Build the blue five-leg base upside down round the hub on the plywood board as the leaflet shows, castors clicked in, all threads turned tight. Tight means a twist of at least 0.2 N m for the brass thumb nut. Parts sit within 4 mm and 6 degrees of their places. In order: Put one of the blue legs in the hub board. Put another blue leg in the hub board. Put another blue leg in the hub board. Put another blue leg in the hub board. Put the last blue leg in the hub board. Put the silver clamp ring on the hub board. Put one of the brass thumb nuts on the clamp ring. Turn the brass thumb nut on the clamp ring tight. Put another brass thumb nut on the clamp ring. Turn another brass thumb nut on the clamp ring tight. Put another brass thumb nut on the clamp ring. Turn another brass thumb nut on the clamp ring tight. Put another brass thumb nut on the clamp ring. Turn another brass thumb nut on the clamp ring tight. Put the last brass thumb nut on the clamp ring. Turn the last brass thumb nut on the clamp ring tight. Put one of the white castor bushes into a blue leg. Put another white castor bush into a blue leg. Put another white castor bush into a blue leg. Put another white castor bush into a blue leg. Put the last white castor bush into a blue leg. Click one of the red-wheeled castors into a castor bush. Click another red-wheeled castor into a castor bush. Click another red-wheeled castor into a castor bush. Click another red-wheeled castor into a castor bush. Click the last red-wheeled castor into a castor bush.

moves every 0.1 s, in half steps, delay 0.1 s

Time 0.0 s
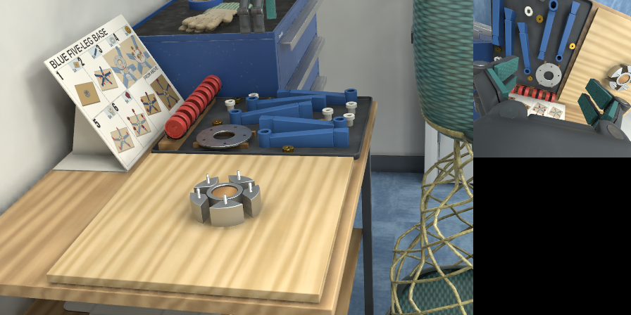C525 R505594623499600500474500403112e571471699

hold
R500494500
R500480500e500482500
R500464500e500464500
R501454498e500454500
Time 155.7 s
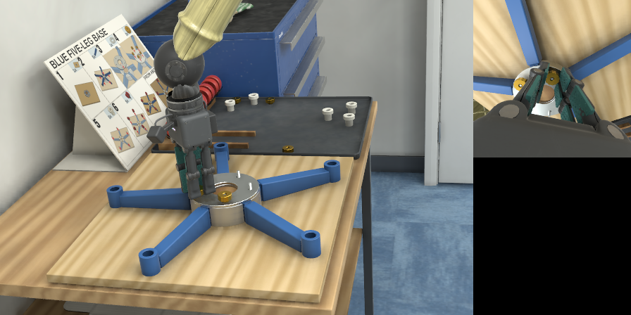C525 R468642532501600499459502591023e546494531

Re502500485
R496494507502506501500
hold
hold
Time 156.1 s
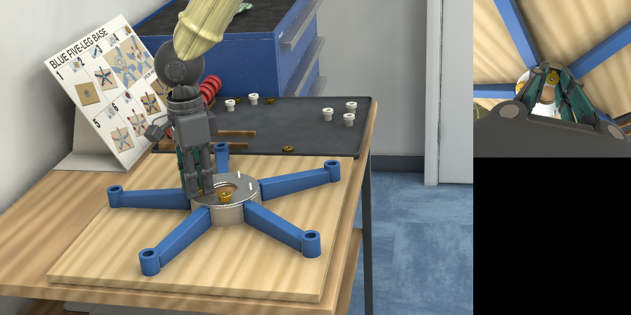C525 R468642532501600499468501595023e546494528

R500500500500500500500
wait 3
R500500500
hold
hold
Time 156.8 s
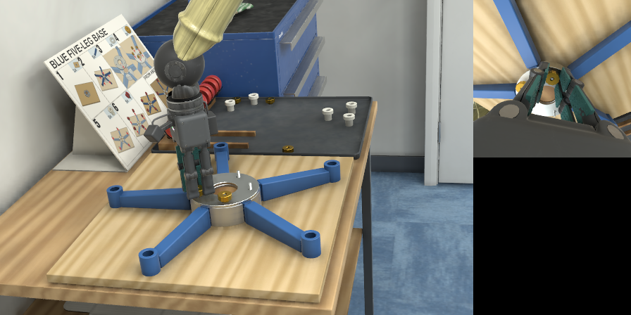C525 R468642532501600499468501595023e546494528

hold
R500500500500500500510
R500500500500500500508
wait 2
R500498500502490501500
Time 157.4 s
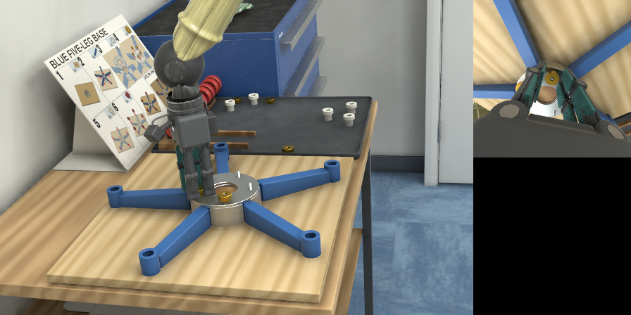C525 R468642532501600499468501595031e546494528

R498496503502454501500
R498496506500418500500
R498498506500400500500e494494574
R499500502500398500500
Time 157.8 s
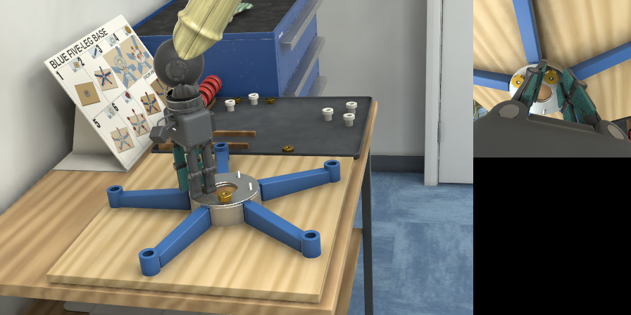C525 R468642532501600500439500579031e546494533

R500500500500398500500
R500500500498408499500
R500500500498446499500
R500500500500482500500
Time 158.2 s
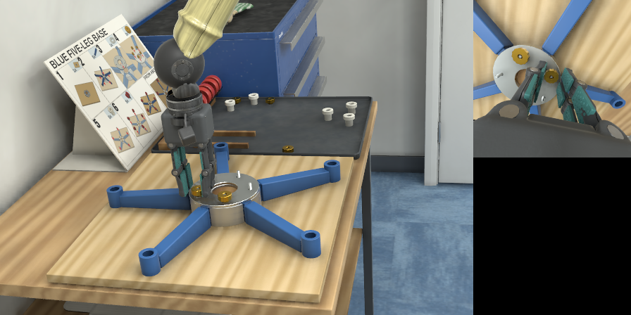C525 R468642533500600501401500517031e545494548

hold
hold
R502498501500502500469
hold
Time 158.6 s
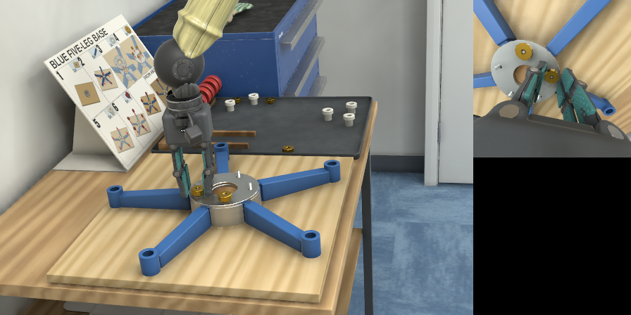C525 R468642532500600501400500509031e545494549

hold
hold
hold
hold
R498498499500506500500
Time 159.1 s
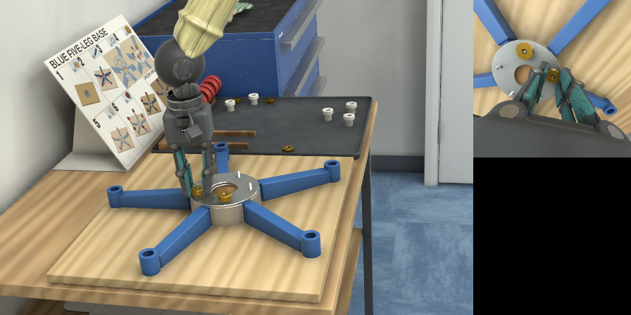C525 R468642533501600501400500509024e545494549

R498498499500534500500e501498487
R498498499499560502500
R497498501499562502500
R496498500502552501500
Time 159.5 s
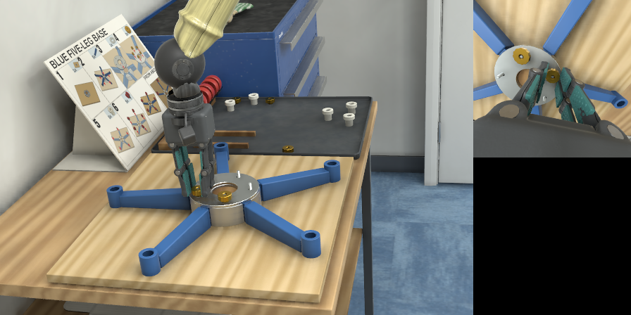C525 R468642533501600500405501531024e545493546

R496498500502546501500
R494498501501540503500
R494498501501528503500
R493498503502518501500
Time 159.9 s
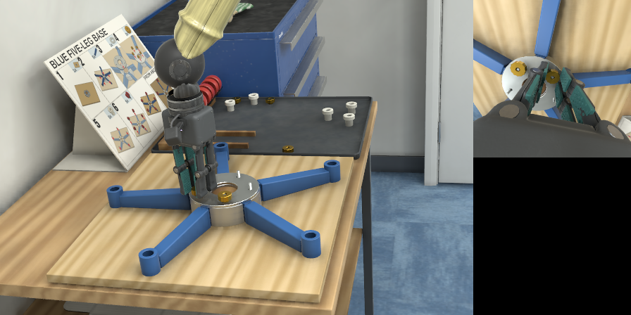C525 R469642532501600500421501561025e546493539

R493498503502514501500
R495498504501514503500
R497498505501512503500
R497498505502514501500
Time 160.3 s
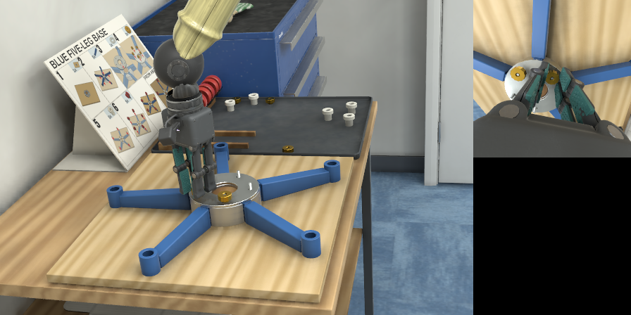C525 R468642532501600500428501569023e546493536

R497498505502524501500
R497498505502530501500e502500485
R497498505502526501500
R496498507502518501500
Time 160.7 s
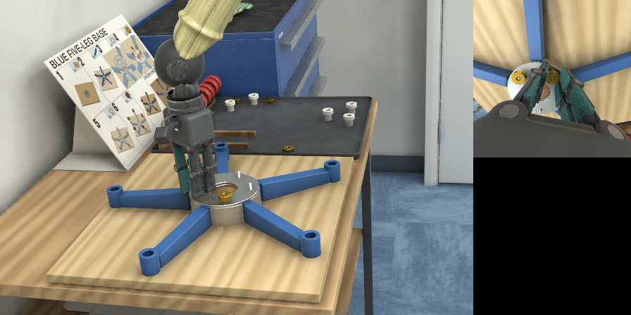C525 R468642532501600500439501579023e546493534

R500500500500496500500
hold
hold
hold
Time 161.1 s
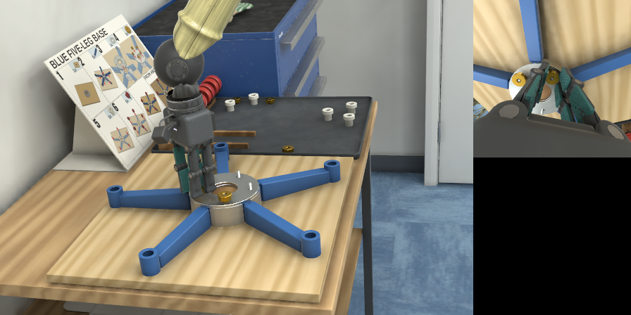C525 R468642532501600499441501581022e546493534

hold
R501500503500500500516
hold
hold
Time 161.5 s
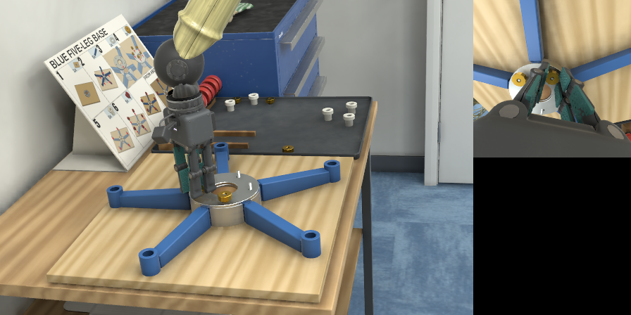C525 R468642532501600499441501581025e546493534

hold
R501496498
R502478501
R505460508
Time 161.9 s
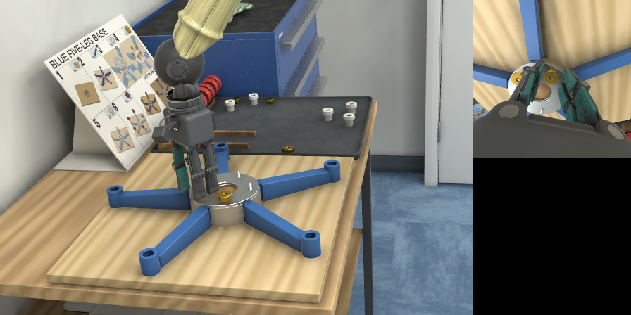C525 R468641532501600499441501581039e546493534

R520454529500498500500
R536460556500494500500
R551470584500484500500e530456569
R563484603500474500500e531458590
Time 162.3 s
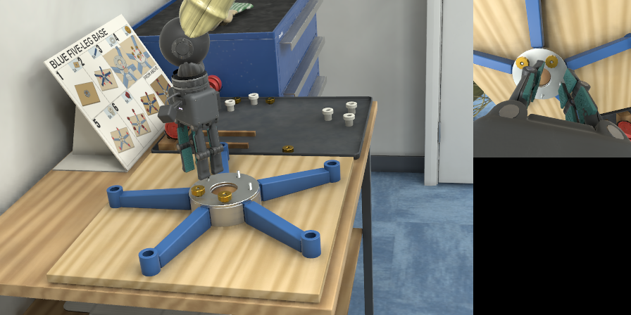C525 R472633538501600500439501579039e552486538

R567496608500468500500e529468596
R567504608501466498500e527476595
R568510606501466498500e527484595
R567514608501466498500e527488595
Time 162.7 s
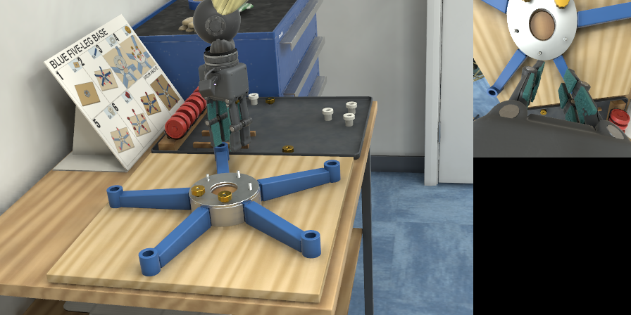C525 R487631561500600500423500564039e558478558

R568518609501466498500e527494595
R568524606500468500500e527500595
R566528605502468501500e527506593
R563532599503470499500e526510587
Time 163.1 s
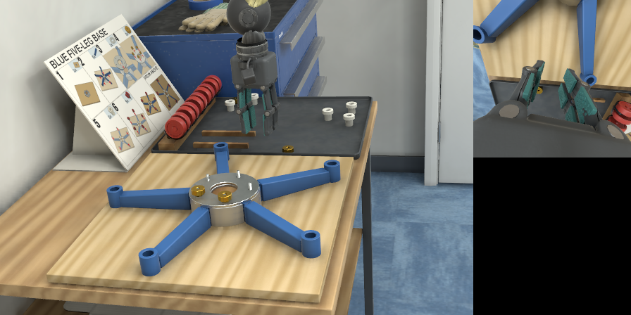C525 R501635584500600499409500542039e565477580

R553536585501478498500e516516572
R541538566500488500500e506520551
R524534541e495520530
R512528519e490518512
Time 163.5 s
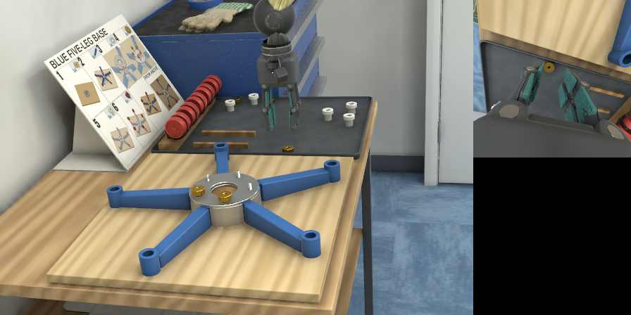C525 R513643603500600499404500527039e569480597

R506514506e490510501
Re495502497
hold
hold
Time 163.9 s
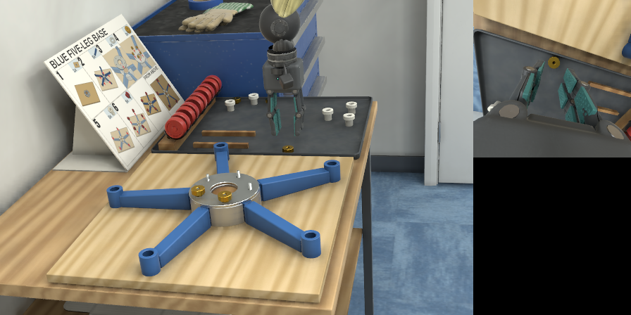C525 R515647606500600500404500526039e568482599

R498500499
hold
hold
R501500498
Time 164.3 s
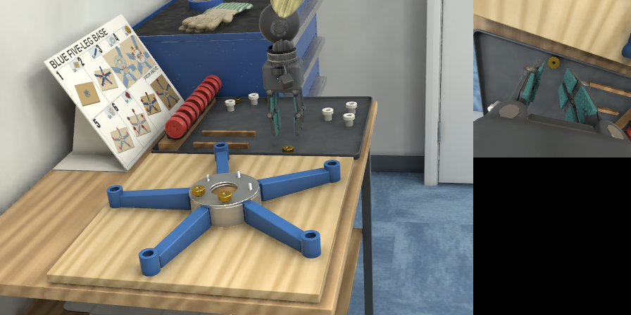C525 R514647605500600500404500527039e568482599

R501508498501500498500
R500520496
R500532496
R501540498
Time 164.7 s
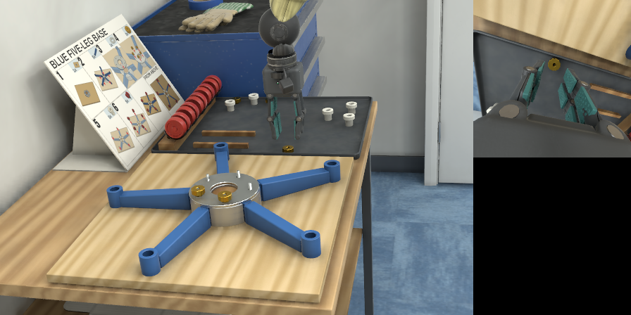C525 R514650605501600500404500527039e566484598

R500534500
R500524500
R501510498
hold
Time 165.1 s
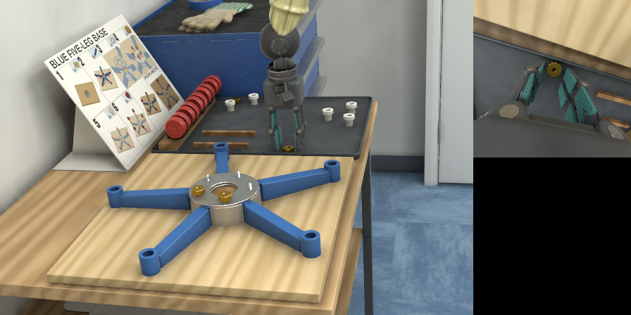C525 R514657605501600500404500527039e561489598

hold
R500500500
R500500500500500500462
hold
hold
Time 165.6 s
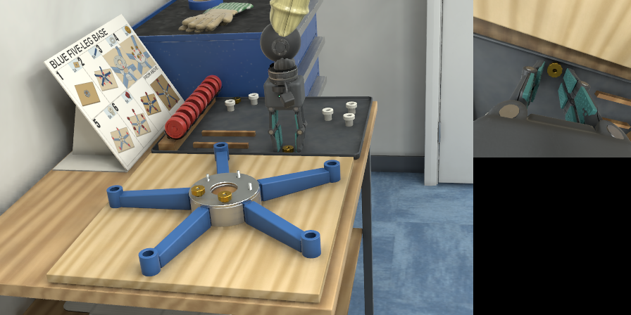C525 R515657605500600500404500527036e561489598

hold
R500496500
R499478497
R499460494500498500500e528472501
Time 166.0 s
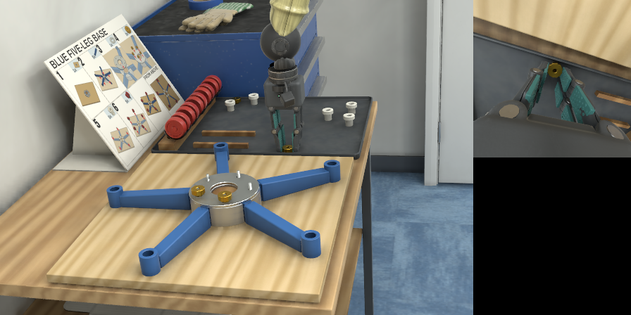C525 R515656605501600500404500527024e561489598

R493452477500486500500
R489454458500470500500
R486464451500440500500
R488476452498414499500
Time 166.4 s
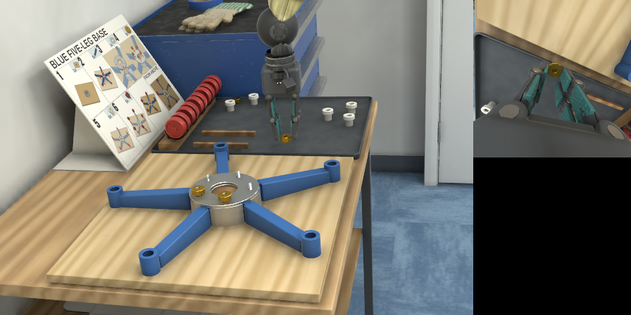C525 R513646599500600501400500510024e566483596

R489482458498398499500e522506547
R488486462498390499500e524512560
R488486462498388499500e523518562
R488486462498388499500e520522562
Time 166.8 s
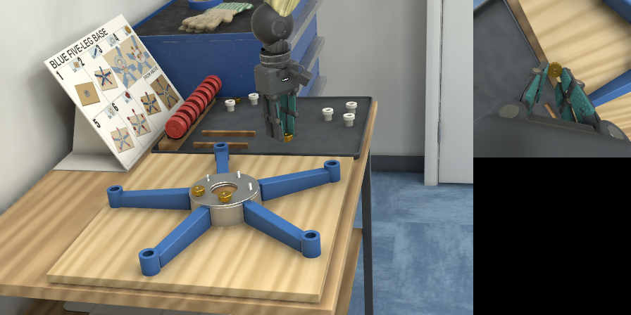C525 R510643590500600501422501437024e571483603

R490486460497388501500e518526561
R491486461497388501500e515532559
R491488461500388500500e511536557
R488488462500388500500
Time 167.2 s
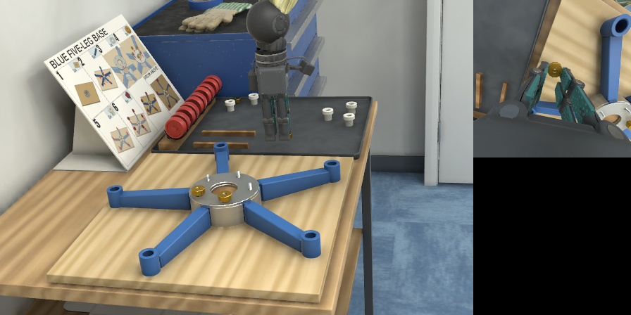C525 R508639582500600500496500400024e575488616

R488488462498388499500
R490488460497386501500e502540542
R490490460497386501500e500542538
R491490461498388499500e495540530
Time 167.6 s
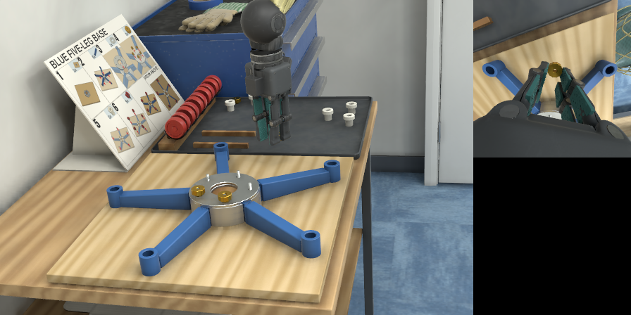C525 R505637574500600500573500431024e575496625

R491490461498388499500e492538524
R490490460499388502500e490534520
R490490460499388502500e487532513
R490492460498386499500e485532509
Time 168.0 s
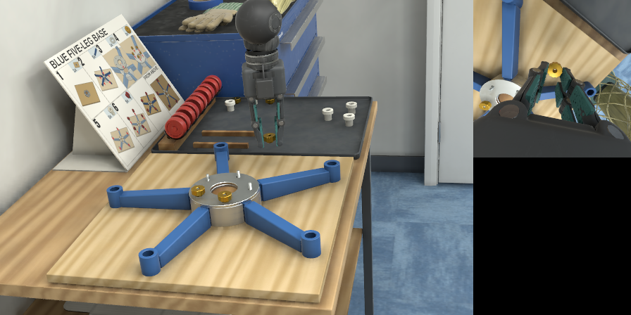C525 R503635566500600500600500509024e574504631

R490492460498386499500e483534508
R490492460497388501500e482532505
R490492460497390501500e483528501
R490494460499392502500e481530500
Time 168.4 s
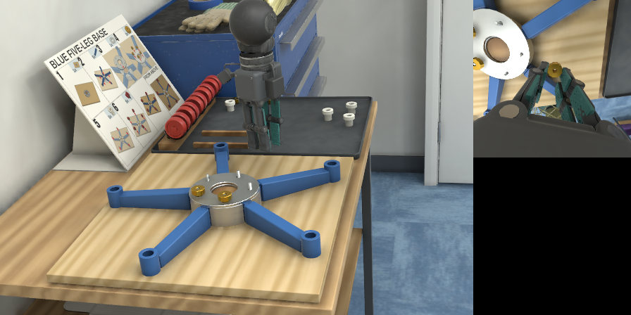C525 R501633557500600500559500580024e570511632

R488496462499392502500e479528496
R490498463499392502500e478526493
R491500461500394500500e476526492
R489500458500396500500e474526488
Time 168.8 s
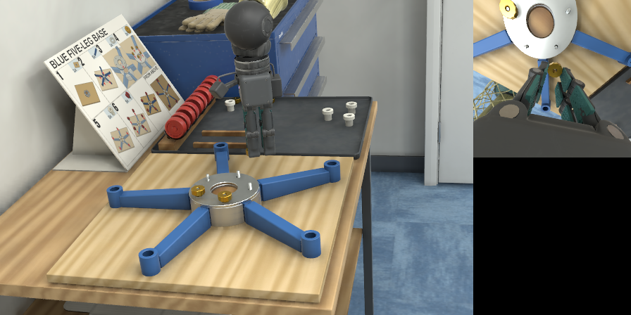C525 R498632549500600500482500598024e566517631

R488506452498410499500
R485514448498428499500
R489520458499456502500
R494524472499484502500
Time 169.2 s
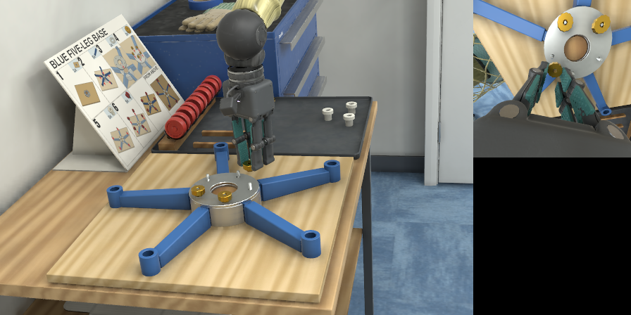C525 R495634539501600500429500570024e559522626

R497516489
hold
hold
hold
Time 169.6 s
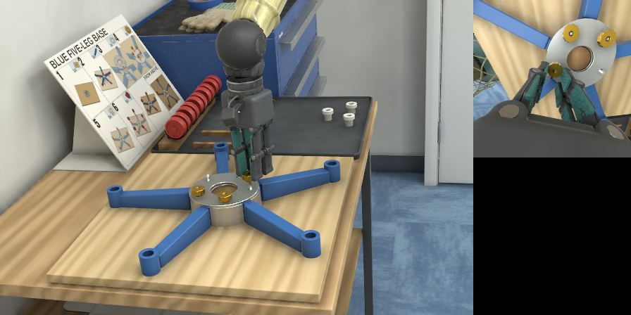C525 R495637537500600500427500568024e556523624

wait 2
R501502498
R501504498
R501506498
R500508500e498510503
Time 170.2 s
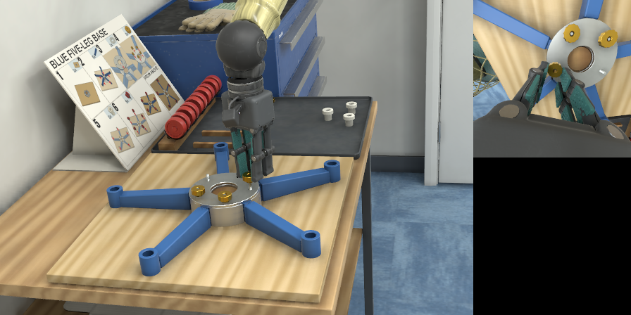C525 R495638537500600500427500568024e556524624

R500510500
R500512500
R499510497
R501508498
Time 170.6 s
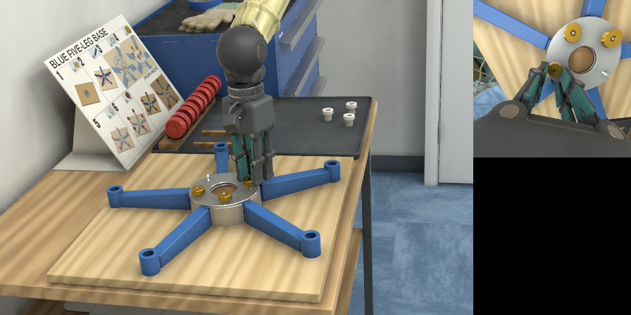C525 R495640537500600500427500568024e555525624

R500508500
R500508500
hold
R500500500
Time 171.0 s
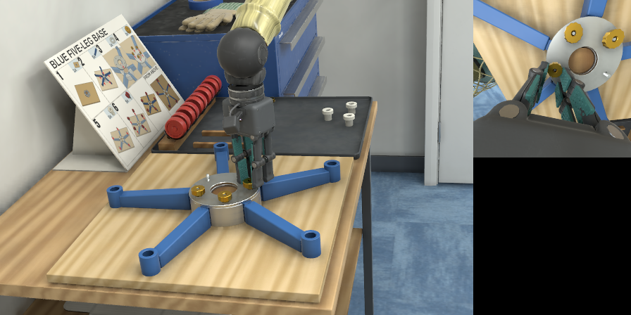C525 R495641537500600500427500568024e554526624

hold
hold
hold
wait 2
R500500500500500500510
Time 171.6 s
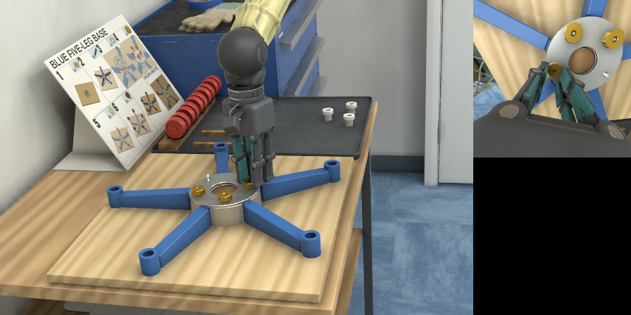C525 R495641537500600500427500568024e555526624

R500500500500500500508
hold
hold
R499500497
